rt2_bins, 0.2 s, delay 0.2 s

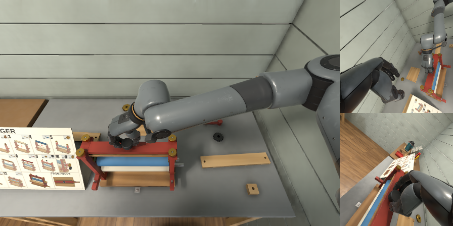R 390 140 294, 0 0 -100, 3 100 0, 30, tips 16 23 123, 26 69 125, 6 69 124, -13 41 57. L 375 350 608, 1 -1 -100, -82 57 -1, 37, tips 17 -20 124, 26 -74 125, 6 -74 125, -13 -40 67. Base. Head 0 51. Camera 126 0 768, 64 0 -77, 0 -100 0

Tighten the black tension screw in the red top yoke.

0 127 128 128 128 127 55 217 128 127 128 128 129 129 128 128 128 128 128 128 128 128 128 128 128 128 156 128 128 128 128 128 128 128 128 128 128 128 128 128 128 128 128 128
